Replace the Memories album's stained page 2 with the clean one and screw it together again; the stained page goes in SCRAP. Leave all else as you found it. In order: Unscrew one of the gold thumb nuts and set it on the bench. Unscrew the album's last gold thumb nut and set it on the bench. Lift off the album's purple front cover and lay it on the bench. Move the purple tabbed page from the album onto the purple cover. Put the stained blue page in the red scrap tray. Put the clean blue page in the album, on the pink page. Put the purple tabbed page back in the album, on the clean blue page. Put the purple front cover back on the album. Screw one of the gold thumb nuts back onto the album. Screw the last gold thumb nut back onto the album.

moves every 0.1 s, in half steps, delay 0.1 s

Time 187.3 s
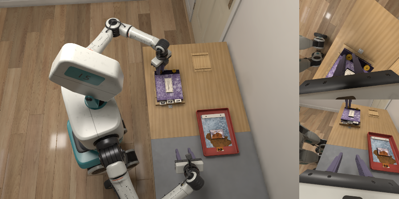C565 R546823327494574567600500509054e491800244 L518835455500600500569500572025e450768487

L500500500500544500500
L500500500500586500500
L500500500500604500500
L500500500500608500500
L500500500500608500500e498494501
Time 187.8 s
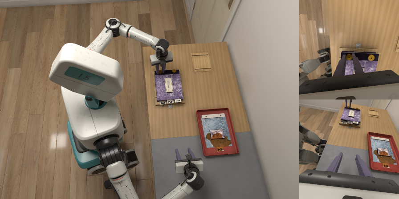C565 R546823327494574567600500509054e491800244 L518835455500600500600500506025e450769487

L500500500500606500500
L500500500500606500500
L500500500500608500500
L500500500500608500500
L500500500500606500500
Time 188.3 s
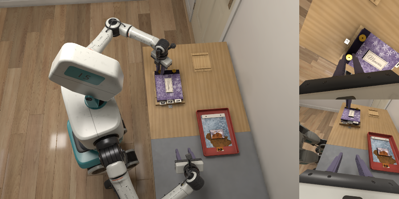C565 R546823327494574567600500509054e491799244 L518835455500600500556500417025e450768487

L500500500500606500500
L500500500500608500500
L500500500500608500500
L500500500500608500500e501492502
L500500500500608500500
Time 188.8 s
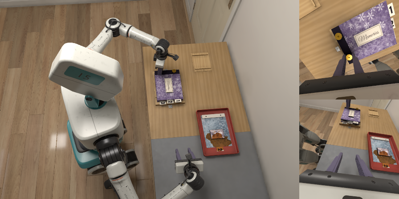C565 R546824327494574567600500509054e491800244 L518835455500600500458500409025e450767487

L500500500500606500500
L500500500500606500500
L500500500502608499500
L500500500502608499500
L500500500500606500500e502492499
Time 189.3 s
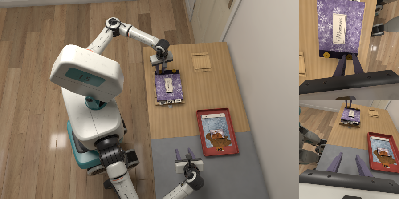C565 R546823327494574567600500509054e491801244 L518835455500600500401500489025e450768487

L500500500500606500500
L500500500500608500500
L500500500500608500500
L500500500500606500500
L500500500500606500500
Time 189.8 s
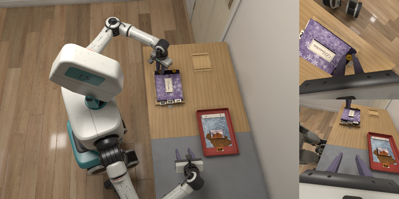C565 R546823327494574567600500509054e491800244 L518835455500600500438500579025e450767487

L500500500500608500500
L500500500500608500500
L500500500500600500510
L500500500500562500500
hold
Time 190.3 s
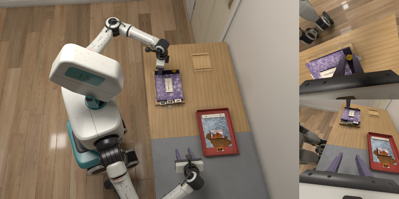C565 R546823327494574567600500509054e491800244 L518835455500600500522500598034e450767487

hold
hold
hold
L500500500500454500500e500494500
L500500500500410500500
L500500500500394500500
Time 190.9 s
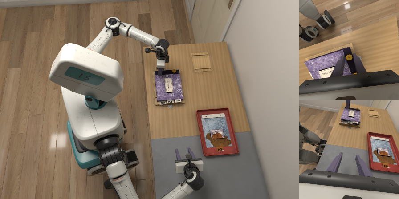C565 R546823327494574567600500509054e491800244 L518835455500600500489500599035e450767487

L500502500500392500500
L500500500500394500500
Re502500499 L500500500500394500500e502496499
L500500500500392500500
L500500500500392500500
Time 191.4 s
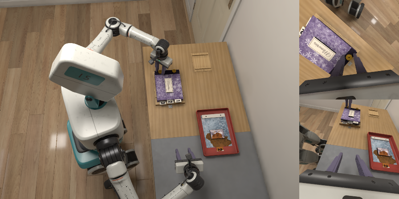C565 R546824327494574567600500509054e491800244 L518836455500600500409500542035e450767487

L500500500500394500500
L500500500500394500500
L500500500500392500500
L500500500499392498500e498498501
L500500500499392498500
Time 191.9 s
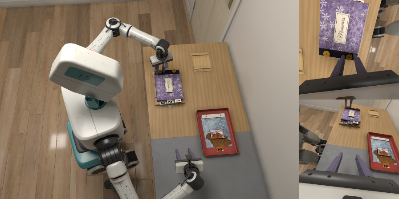C565 R546823327494574567600500509054e491800244 L518835455500600500417500444035e450767487

L501500502500392500500
L500500500500394500500
L500500500500394500500
L500500500500392500500e498498501
L500500500500392500500
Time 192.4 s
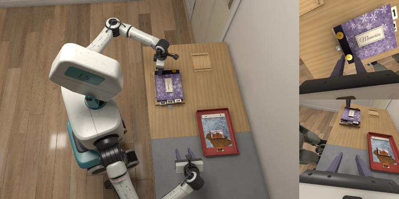C565 R546823327494574567600500509054e491800244 L518836455500600500506500400035e450768487

L500500500500394500500
L500500500500394500500
L500500500500392500500e498498501
L500500500500392500500
L500500500500394500500
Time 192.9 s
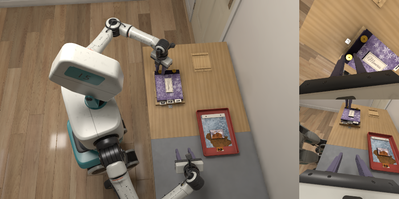C565 R546823327494574567600500509054e491799244 L518835455500600500588500453035e450768487

L500500500500394500500
L500500500500392500500
L500500500500392500500e498498501
L500500500500394500500
L500500500500400500500
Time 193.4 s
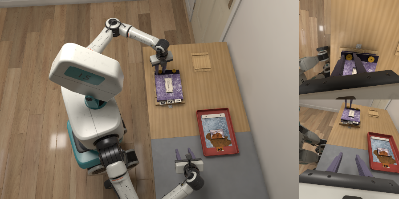C565 R546823327494574567600500509054e491799244 L518835455500600500586500551035e450768487

L500500500500438500500
L500500500500480500500
hold
L500500500500500500466
hold
hold
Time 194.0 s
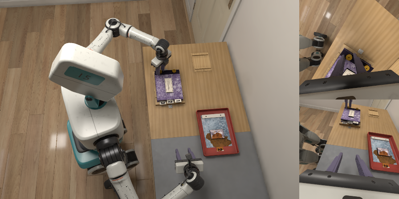C565 R546823327494574567600500509054e491799244 L518835455500600500568500573035e450769487

hold
L502500499500508500500
L502500499500546500500
L500500500500586500500
L500500500500604500500
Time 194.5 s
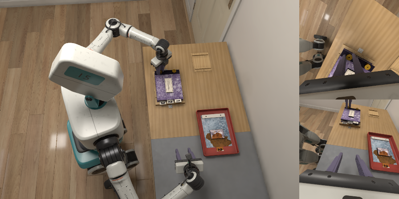C565 R546823327494574567600500509054e491799244 L518835455500600500584500554025e450769487

L500500500500608500500e503492501
L500500500500608500500
L500500500500608500500
L500500500500608500500
L500500500500606500500
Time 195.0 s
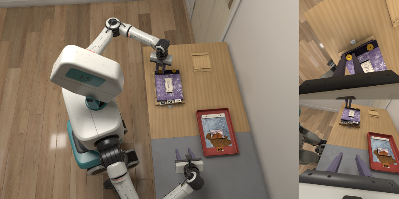C565 R546823327494574567600500509054e492801244 L519835455500600500590500456025e450768487

L500500500500606500500
L500500500502608499500e502490499
L500500500502608499500
L500500500500608500500
L500500500500608500500
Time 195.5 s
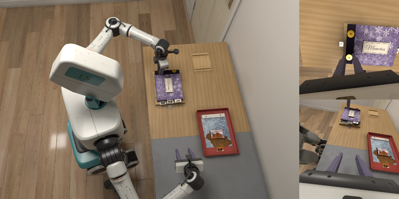C565 R546823327494574567600500509054e491800244 L519835455500600500509500400025e450767487

L500500500500606500500
L500500500500606500500
L500500500500608500500
L500500500500608500500
L500500500500608500500
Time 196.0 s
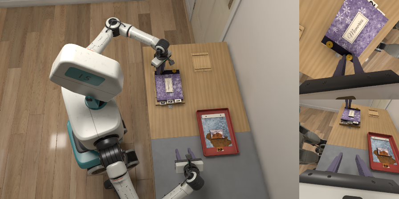C565 R546823327494574567600500509054e491800244 L519835455500600500419500441025e450768487

L500500500502608499500e498494501
L500500500502606499500
L500500500500606500500
L500500500500608500500
L500500500500608500500
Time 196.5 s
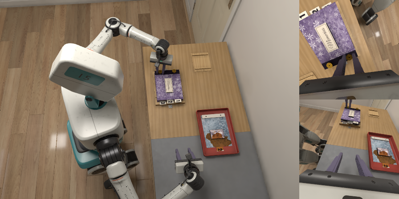C565 R546823327494574567600500509054e491800244 L518836455500600500408500539025e450767487

L501500502500608500500
L501500502500608500500
L500500500500608500500e498496501
L500500500500606500500
L500500500500600500510
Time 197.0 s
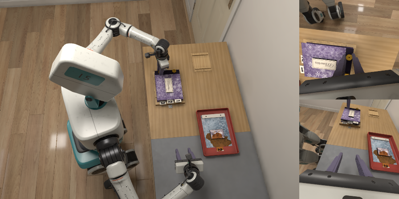C565 R546823327494574567600500509054e491800244 L518836455500600500486500599025e450767487

L500500500502562499500
hold
L500500500500502500500
hold
hold
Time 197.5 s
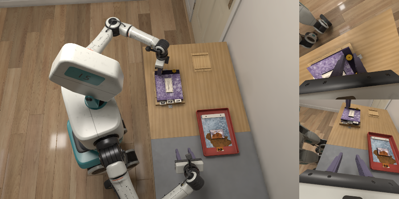C565 R546823327494574567600500509054e491800244 L518836455500600500523500597035e450767487

L500500500500454500500
L500500500500410500500
Re502500499 L500500500500394500500e500496500
L500500500500392500500
L500500500500394500500
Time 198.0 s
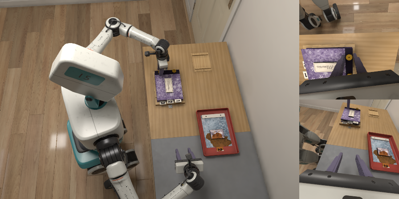C565 R546824327494574567600500509054e491800244 L518836455500600500460500592035e450767487

L500500500500394500500
L500500500499392498500
L500500500499392498500
L500500500500392500500e498498501
L500500500500394500500
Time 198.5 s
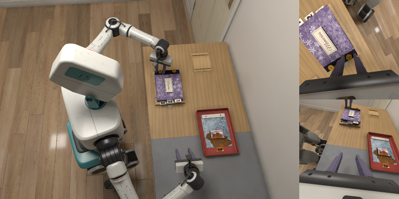C565 R546823327494574567600500509054e491800244 L518836455500600500401500513035e450767487

L500500500500394500500
L500500500498392501500
L500500500500392500500e498498501
L500500500500394500500
L500500500500394500500
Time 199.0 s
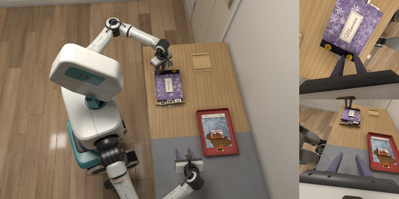C565 R546823327494574567600500509054e491800244 L519836455500600500438500422035e450767487

L500500500500392500500
L500500500500392500500
L500500500500394500500e496498502
L501500502502394499500
L500500500502392499500
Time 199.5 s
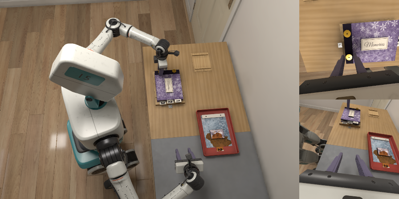C565 R546823327494574567600500509054e491800244 L519836455500600500535500406035e450768487

L499500498500392500500
L500500500500394500500
L501500502500394500500e498498501
L500500500499392498500
L500500500500392500500
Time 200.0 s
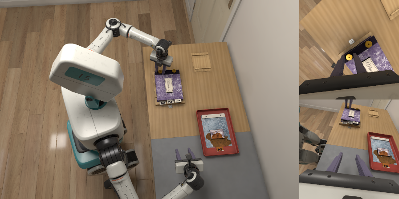C565 R546823327494574567600500509054e491800244 L519836455500600500598500481035e450768487

L500500500500392500500
L502500499500394500500
L500500500500400500500e498498501
L500500500500438500500
L500500500500480500500
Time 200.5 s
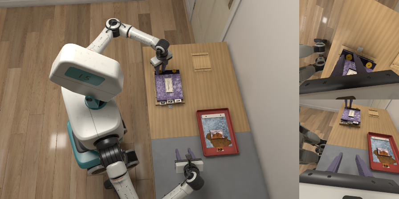C565 R546823327494574567600500509054e491800244 L519836455500600500571500570035e450768487

hold
L500500500500500500465
hold
hold
hold
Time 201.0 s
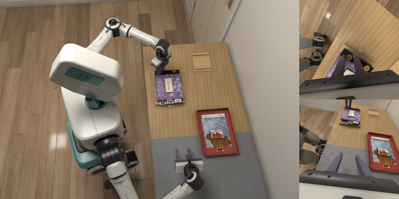C565 R546823327494574567600500509054e491800244 L518836455500600500569500573024e450769487

hold
hold
L500500500500508500500
L500500500500544500500
L500500500500582500500
L500500500500596500500
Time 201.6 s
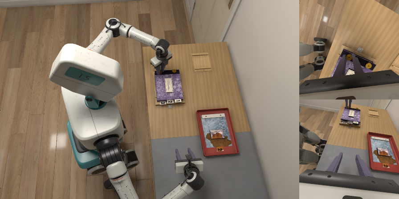C565 R546823327494574567600500509054e491800244 L519836455500600500589500546024e450769487

L500500500500600500500
L500500500500600500500
L500500500500600500500e500494500
L500500500500600500500
L500500500500600500500
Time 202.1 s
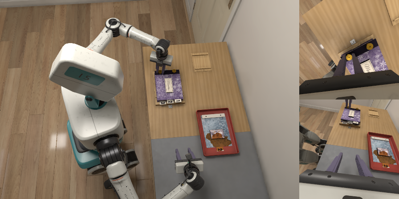C565 R546823327494574567600500509054e491799244 L519836455500600500589500454024e450768487

L500500500500602500500
L500500500500602500500
L500500500500600500500
L500500500500600500500
L500500500500600500500e498494501
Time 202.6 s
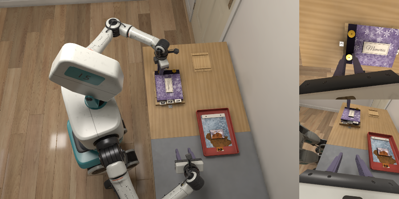C565 R546823327494574567600500509054e491799244 L519836455500600500513500401024e450768487

Re503506501 L500500500500600500500
L500500500500602500500e498498501
L500500500500602500500
L500500500500600500500
L500500500500600500500
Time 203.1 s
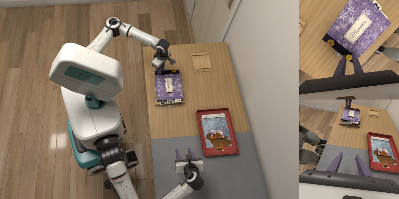C565 R546823327494574567600500509054e491800244 L519836455500600500426500433024e450768487

L500500500500600500500
L500500500500600500500
L500500500500600500500
L500500500500602500500e501490502
L500500500500602500500
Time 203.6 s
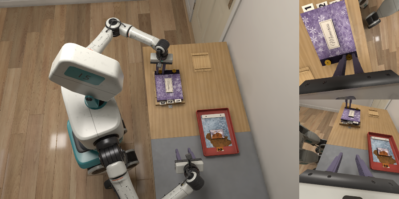C565 R546824327494574567600500509054e491800244 L519836455500600500403500523024e450767487

L501500502500594500500
L500500500500558500500
hold
hold
hold
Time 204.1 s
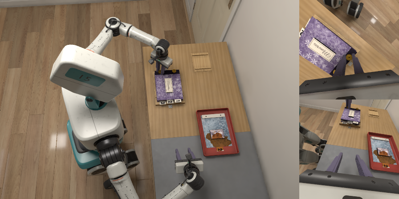C565 R546823327494574567600500509054e491801244 L519836455500600500422500562024e450767487

L500500500500502500518
hold
hold
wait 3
L500496500
L500472500
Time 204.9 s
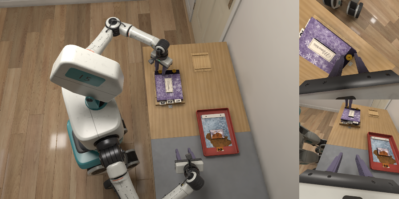C565 R546823327494574567600500509054e491801244 L518836455500600500422500563042e450767487

L499444503500500500540
L492426518500500500540
L486420537500500500540
L473438560500500500540
L465462575500500500540
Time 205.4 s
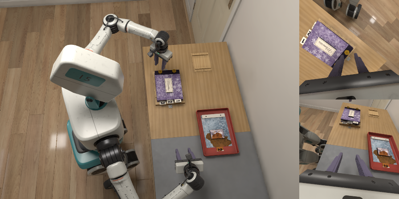C565 R546823327494574567600500509054e491801244 L516819461501600500422501563060e445760489

L469480569501500502529
L479488550
L491496525
L498500508
hold
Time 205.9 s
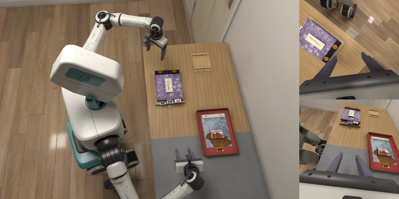C565 R546823327494574567600500509054e491801244 L510814475500600500422500563100e438760492

L500500500
hold
hold
hold
hold
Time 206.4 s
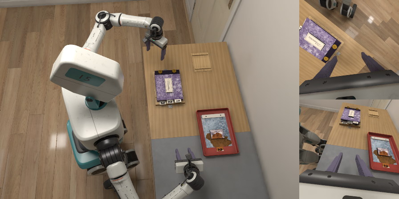C565 R546823327494574567600500509054e491801244 L510814475500600500422500563100e438760492

hold
hold
hold
hold
hold
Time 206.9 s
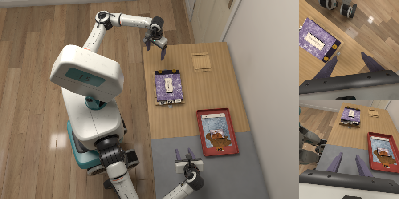C565 R546823327494574567600500509054e491801244 L510814475500600500422500563100e438760492

done
